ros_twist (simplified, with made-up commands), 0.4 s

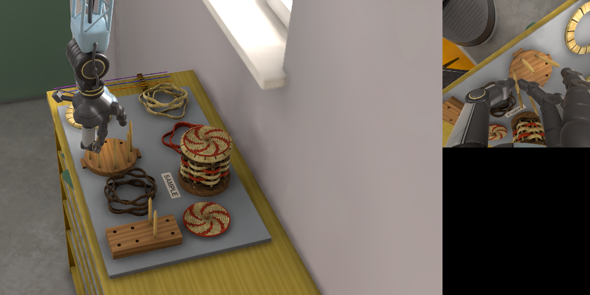R 534 113 119, 7 8 -99, 67 74 11, 1, tips 0 -13 175, 30 97 176, 0 11 178, -30 95 176. Base. Camera 119 -1235 1315, 38 66 -65, 89 -45 7

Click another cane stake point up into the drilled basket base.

twist: {linear: {x: 0.001, y: 0.001, z: 0.004}, angular: {x: 0.00, y: 0.00, z: 0.00}}
gripper: {position: 0.002}
thumb: {thumb_x: 0.000, thumb_y: -0.051, thumb_z: 0.023}
index: {index_x: 0.000, index_y: -0.003, index_z: 0.000}
middle: {middle_x: 0.000, middle_y: 0.083, middle_z: 0.045}
ring: {ring_x: 0.000, ring_y: 0.000, ring_z: 0.000}
cmd_vel: {linear: {x: 0.000, y: 0.000}, angular: {z: 0.000}}
